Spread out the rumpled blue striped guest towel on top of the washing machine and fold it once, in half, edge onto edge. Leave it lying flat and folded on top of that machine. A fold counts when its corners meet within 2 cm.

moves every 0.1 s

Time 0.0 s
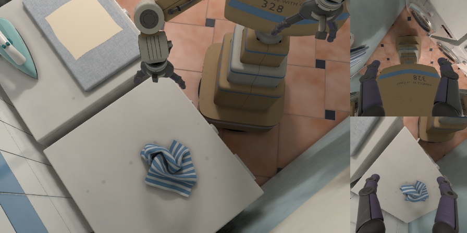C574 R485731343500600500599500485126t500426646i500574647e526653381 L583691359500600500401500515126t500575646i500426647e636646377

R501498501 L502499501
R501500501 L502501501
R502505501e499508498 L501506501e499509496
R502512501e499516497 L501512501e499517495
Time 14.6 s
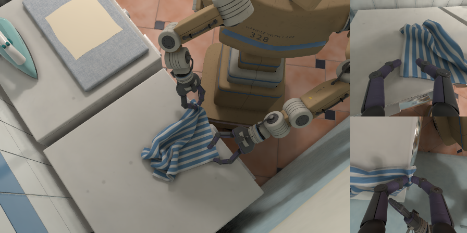C574 R515779340528588462577503563002t500492644i500511645e538690385 L529777294419551471462492592032t500524646i500476646e634727344

L501514499500499499500
L501513501e498513498
L501511501e500514497
L502507501
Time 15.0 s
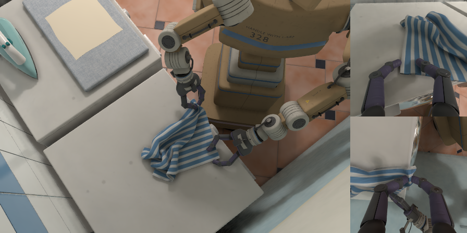C574 R515779340528588462577503563002t500492644i500511645e538690385 L529783293419551471461492592031t500524646i500477646e633731343

hold
Lt500494500i500503501
L502504501
hold
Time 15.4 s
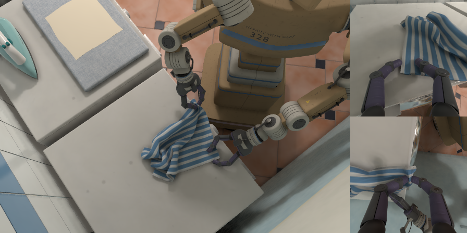C574 R515779340528588462577503563002t500492644i500511645e538690384 L530783293419551470461493592026t500521646i500478646e633731343

Lt500494500i500504501
Lt500494499i500504500
Lt500494499i500505500
Lt500494500i500505500
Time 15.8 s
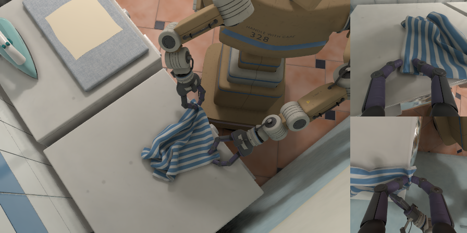C574 R515779340528588462577503563002t500492644i500511645e538690384 L530783293419551470461493592020t500516646i500480647e633731343

Lt500495500i500505500
Lt500494500i500505500
Lt500493499i500506499
Lt500493499i500506499
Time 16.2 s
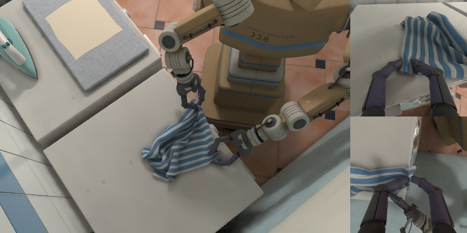C574 R515779340528588462577503563002t500492644i500511645e538690384 L530783293419551470461493592013t500511647i500482647e633731343

Lt500498499i500506500
L501504502t500500499i500505500
Li500505500
Li500505500
Li500505500
Li500506500
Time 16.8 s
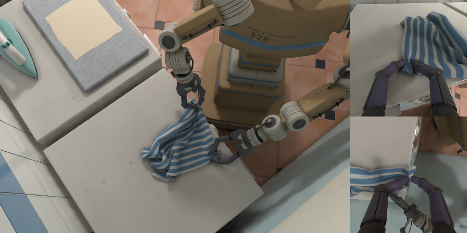C574 R515779339528588462577503563002t500492644i500511645e538690384 L530783293419551470461492592007t500511646i500488647e633732343

Li500506500
Li500507500
Lt500499500i500507499
Li500508499
Li500508498
Li500509498
Lt500488495i500517492
Lt500478489i500530481
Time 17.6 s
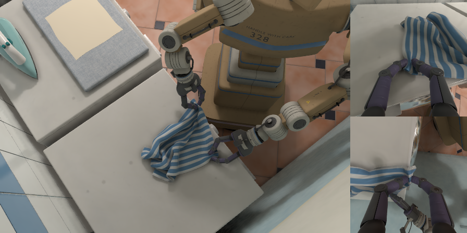C574 R515779340528588462577503563002t500492644i500511645e538690384 L530783293419551470461492592004t500513647i500493648e633731343

Lt500471483i500540471
hold
Li500539472
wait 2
R499485502497497499500 L503491502499500501500
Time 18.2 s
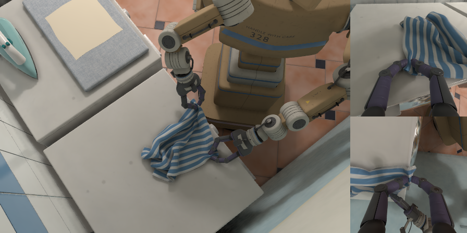C574 R515779340528588462577503563002t500492644i500511645e538690384 L529783293419551470461492592001t500511646i500493647e633732343

R498472501494495498500 L504478501498499503500
R497464497492494499500e487485518 L506465499497499504500
R495463491492494501500e487486518 L508462496496498505500t500478489i500532480
R491461479490495504500 L510460491496498505500t500484493i500524487
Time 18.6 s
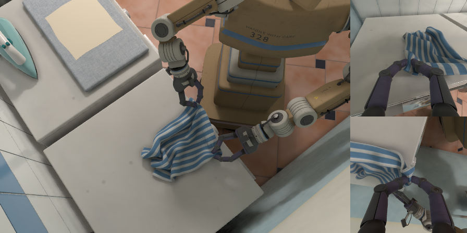C574 R514767338533584456572508569002t500492644i500511645e534684392 L531772293417546467460494591001t500511646i500493647e638725343

R488461469489497506500 L511458487496498505500t500486494i500521489
R487462464488498508500t500510496i500484493 L512458485496498505500
R487461462487498509500t500513494i500480491 L512458485496497505500
R487461460487499509500t500515492i500477488 L511457485496497505500
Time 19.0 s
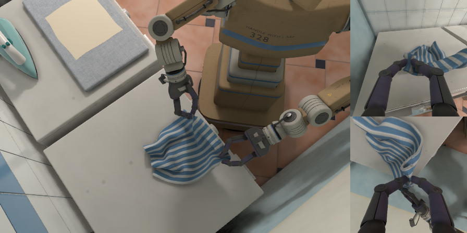C574 R507749320525578442567529568001t500492645i500510645e532683393 L536752285416537461457497590002t500511646i500493648e643719343

R488462459486500510500t500518490i500473485 L510459486496497506500
R489465459486501510500t500521488i500470482 L509462487496497506500
R490464458486501511500t500523487i500467480 L509460486495497507500
R491466457486501511500 L508462486495496507500
